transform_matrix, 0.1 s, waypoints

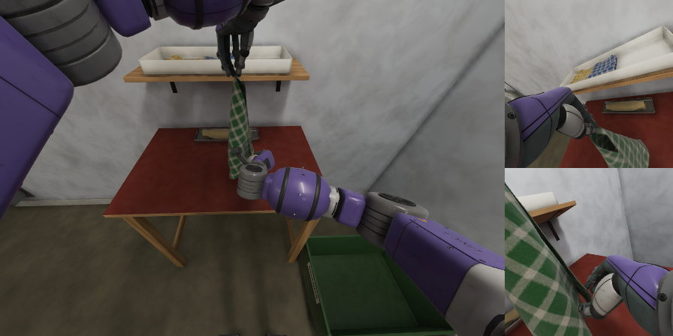R 565 0 162, 69 42 -59, 53 -85 1, 28, tips 15 25 124, 21 68 126, 4 68 125, -12 68 122. L 593 38 445, 9 7 -99, -77 -63 -12, 0, tips 15 -44 124, 22 -51 125, 4 -51 126, -13 -47 122. Base. Head 0 46. Camera 103 0 581, 70 0 -72, 0 -100 0
right matrix: 0.491 0.531 0.691 0.565 0.322 -0.847 0.423 0.000 0.810 0.014 -0.587 0.162; gripper: 0.028; thumb: 0.015 0.025 0.124; index: 0.021 0.068 0.126; middle: 0.004 0.068 0.125; ring: -0.012 0.068 0.122
left matrix: 0.630 -0.771 0.091 0.593 -0.776 -0.626 0.073 0.038 0.001 -0.117 -0.993 0.445; gripper: 0.000; thumb: 0.015 -0.044 0.124; index: 0.022 -0.051 0.125; middle: 0.004 -0.051 0.126; ring: -0.013 -0.047 0.122
base: 0.000 0.000 0.000
head: -0.001 0.798

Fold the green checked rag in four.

right matrix: 0.491 0.531 0.691 0.565 0.322 -0.847 0.423 0.001 0.810 0.015 -0.587 0.162; gripper: 0.007; thumb: 0.015 0.035 0.124; index: 0.021 0.054 0.126; middle: 0.004 0.057 0.125; ring: -0.012 0.055 0.122
left matrix: 0.624 -0.776 0.091 0.593 -0.782 -0.620 0.073 0.038 0.000 -0.116 -0.993 0.446; thumb: 0.017 -0.066 0.115; index: 0.020 -0.039 0.120; middle: 0.005 -0.044 0.122; ring: -0.013 -0.048 0.122
head: -0.001 0.795
